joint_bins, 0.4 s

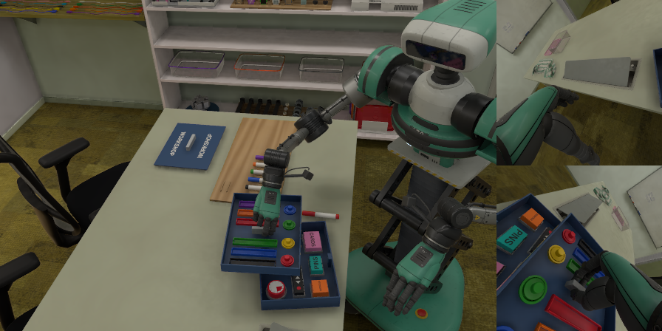R joints 44 31 -32 93 45 -71 -19, 596 -158 122, 15 -15 -98, 69 72 0, 6, tips 15 37 124, 24 58 126, 6 58 125, -10 42 56, -22 41 51. L joints 71 68 -56 109 61 -72 39, 552 294 246, 1 0 -100, -100 0 -1, 96, tips 15 12 123, 21 -106 124, 4 -106 125, -13 -107 122, -28 -104 102. Torso joints 248. Base. Camera 1216 642 1196, -45 -63 -63, -78 62 -6

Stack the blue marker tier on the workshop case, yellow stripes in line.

126 111 109 144 110 124 143 0 128 128 128 128 128 128 128 128 128 128 128 128 128 128 128 128 128 128 128 128 128 128 255 128 128 128 128 128 128 128 128 128 128 128 128 128 128 128 128 128 128 128
